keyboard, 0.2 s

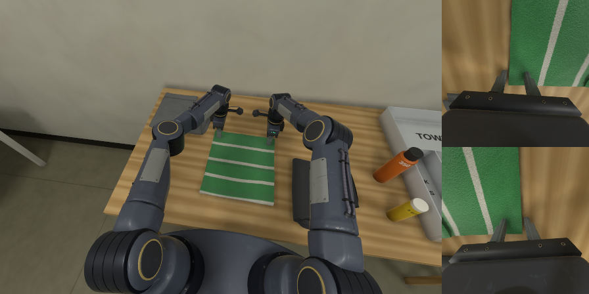R 232 767 581, -2 100 -7, 18 7 98, 38. L -4 767 625, -1 100 -7, -19 -7 -98, 38. Base. Head 8 55. Camera 781, 0 82 57, 100 0 0

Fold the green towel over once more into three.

R> a1 s3 k1 x7 L> a1 s3 x6
